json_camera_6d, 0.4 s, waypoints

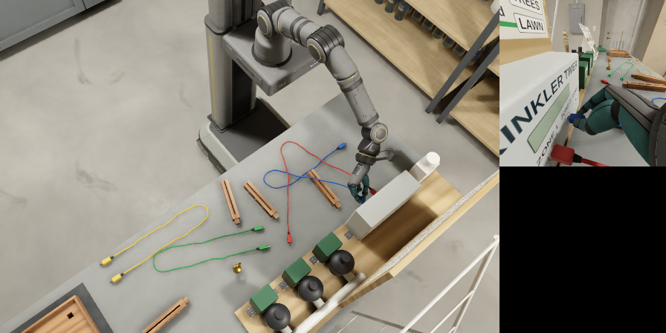R 361 103 1391, 31 86 41, -86 43 -26, 0, tips 10 33 104, 13 50 105, 6 38 52. Base. Camera 1350, 4 -43 -90
{"arm": {"position": [0.361, 0.103, 1.391], "rotation": [0.397, 0.271, -0.877, -0.863, 0.435, -0.257], "gripper": 0.000, "thumb": [0.010, 0.033, 0.104], "index": [0.013, 0.050, 0.105], "middle": [0.006, 0.038, 0.052]}, "base": [0.000, 0.000, 0.000]}

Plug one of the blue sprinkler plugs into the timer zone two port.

{"arm": {"position": [0.370, 0.108, 1.390], "rotation": [0.359, 0.286, -0.888, -0.889, 0.395, -0.233], "gripper": 0.000, "thumb": [0.015, 0.055, 0.093], "index": [0.018, 0.027, 0.094], "middle": [0.006, 0.038, 0.052]}, "base": [0.000, 0.000, -0.001]}
